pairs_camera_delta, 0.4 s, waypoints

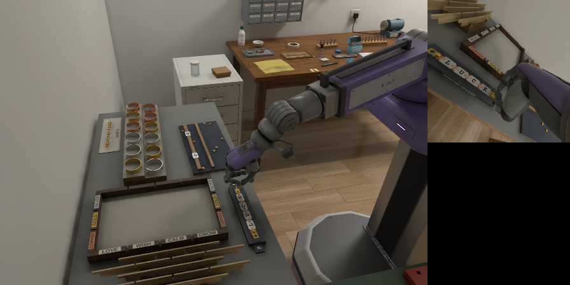R 73 121 910, 1 82 57, -98 13 -18, 0, tips 18 38 104, 20 54 103, 7 34 79, -8 29 72, -17 31 64. Base. Camera 652, -1 -83 -56

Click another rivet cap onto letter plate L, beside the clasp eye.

position x=+18 y=+55 z=-76 rotation rx=-0.4 ry=+0.6 rz=-0.1 grip=+1 thumb thumb_x=+0 thumb_y=+1 thumb_z=-2 index index_x=+0 index_y=-3 index_z=-1 middle middle_x=+0 middle_y=+0 middle_z=+0 ring ring_x=+0 ring_y=+0 ring_z=+0 little little_x=+1 little_y=+0 little_z=+0 | base forward=+0 left=+0 turn_left=+0.0
